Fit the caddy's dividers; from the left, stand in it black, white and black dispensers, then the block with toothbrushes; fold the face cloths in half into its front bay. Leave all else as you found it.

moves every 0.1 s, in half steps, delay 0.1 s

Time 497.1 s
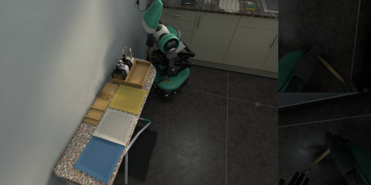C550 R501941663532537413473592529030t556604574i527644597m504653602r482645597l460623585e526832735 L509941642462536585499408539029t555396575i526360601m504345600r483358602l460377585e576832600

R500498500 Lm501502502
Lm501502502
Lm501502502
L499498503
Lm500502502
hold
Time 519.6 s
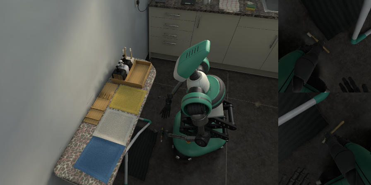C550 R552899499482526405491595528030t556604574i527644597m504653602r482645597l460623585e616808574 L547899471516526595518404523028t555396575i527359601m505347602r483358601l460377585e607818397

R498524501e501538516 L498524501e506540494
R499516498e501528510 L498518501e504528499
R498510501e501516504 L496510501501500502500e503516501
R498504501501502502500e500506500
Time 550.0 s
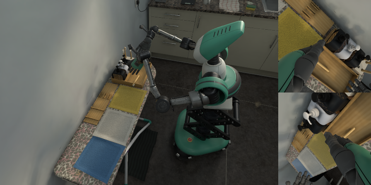C550 R495719542463495407468594508030t556604574i527644597m504653602r482645597l460623585e597737585 L491714505514547587562427529025t555396575i526360602m504353609r482355597l460377585e530733419

hold
L502494499500500500500
Rt501499501i499499501m500500501 Li500497496
Rt516486509i497493508m500484514r500495505l500499501 Lm500501500
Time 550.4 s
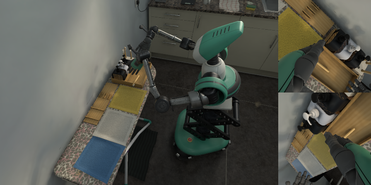C550 R495719542462495407468594508030t556604574i527644597m504653602r482645597l460623585e597737585 L490714505514547587562427529027t555396575i527360601m504349605r482355597l460377585e530733419

Rt523459526i492480517m499438524r502464522l502485512
Rt506429542i490472521m501401497r505416512l508448518 Lm500501500
Rt466411543i492470518m502412461r507404471l517422492 Lm500495493
Rt445423525m502452454r506435450l516435464
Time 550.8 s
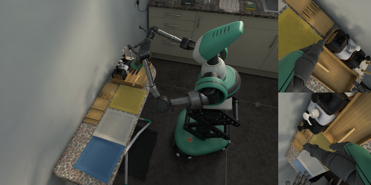C550 R495719542462495407468594508033t567538616i517615620m505556605r487562610l463569602e597737585 L490714505514547587562427530025t555396575i526359601m504353609r482355597l460377585e530733419

Rm501488473l516470461
Rt476476497m501498492l506496477 L502498499
Rt492490497m501500495r500500494l501500493
Rt493496499m500500496r500500496l500500496 Lm500501500
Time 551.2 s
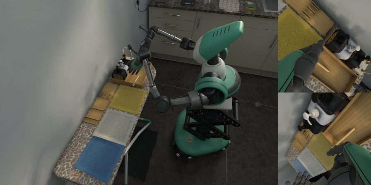C550 R495719542462495407468594508070t522490624i516606623m506543578r490540570l479539562e597737585 L490714505514547587562427529027t555396575i526359601m504350606r482355597l460377585e530733419

Rt494499500m500500497r500500498 Lm500497496
Rt496500500r500500499l500500499
Lt504502501i500499499
Lt520521513i498508508m500502502r501503503
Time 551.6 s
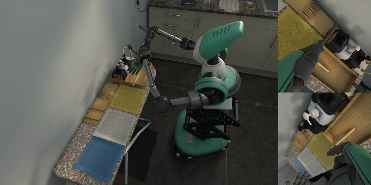C550 R495719542462495407468594508072t515488623i516606623m506544574r490540566l479539560e597737585 L490714505514547587562427530027t556397575i526359601m504350607r482355597l460377585e530733419

Lt520551531i496521517m500517511r502512511l502503504
Lt496578545i495531521m500531517r503520516l506509510
Lt452591537i497523514m500538513r504527519l510515515
Lt442570519i498516507r503524513l508512510
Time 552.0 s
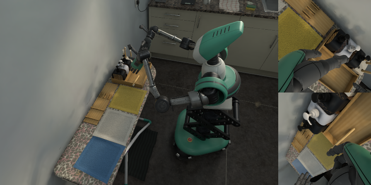C550 R495719542462495407468594508072t515488623i516606623m506544574r490540566l479539560e597737585 L490714505514547587562427529072t560471621i522387621m504381623r485375614l466386595e530733419

Lt457537504r502517507l505506505
Lt481517497r501509503l502503502
Lt493506498i500500501l502503502
Lr500502501l502503502
